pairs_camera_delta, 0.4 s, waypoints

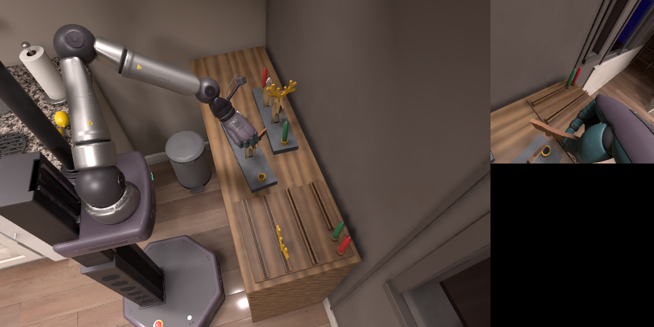R 24 -76 1085, 25 38 89, 64 63 -45, 0, tips 15 38 124, 17 55 125, 7 45 63, -10 42 56, -22 42 51. Base. Camera 1142, -4 -54 -84

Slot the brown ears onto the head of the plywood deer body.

position x=-27 y=-65 z=+20 rotation rx=+0.6 ry=+10.2 rz=+15.0 thumb thumb_x=+2 thumb_y=+8 thumb_z=-3 index index_x=+1 index_y=-8 index_z=-3 middle middle_x=+0 middle_y=+0 middle_z=+0 ring ring_x=+0 ring_y=+0 ring_z=+0 little little_x=+1 little_y=-1 little_z=+1 | base forward=+0 left=+0 turn_left=+0.0
